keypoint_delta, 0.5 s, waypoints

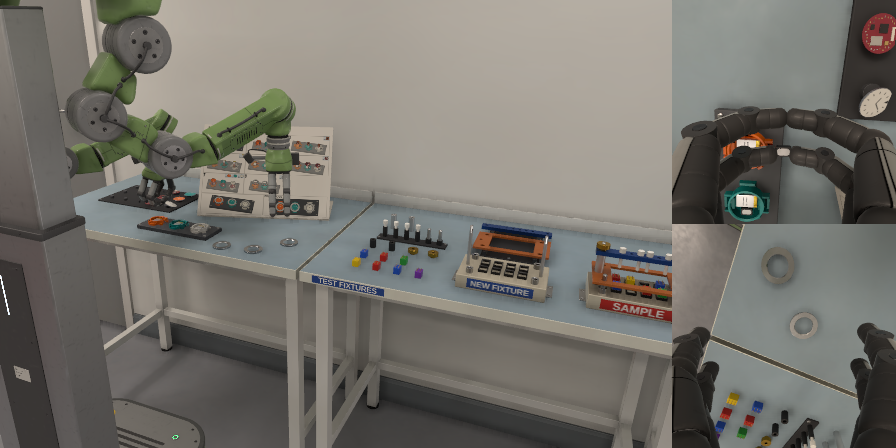R -144 477 1413, 0 100 0, -9 0 100, 126, tips 18 -74 147, 18 74 147, -18 74 147, -18 -74 147. L -551 557 1627, -20 98 8, 34 -1 94, 0, tips 18 8 130, 18 -5 130, -18 -13 130, -18 13 130. Base. Camera 612, 0 36 93, 100 -1 0

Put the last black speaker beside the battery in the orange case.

R500500500500500501500500501 L511516451504501500502501500t500499499i500503498m500502499r500498499 B500500500
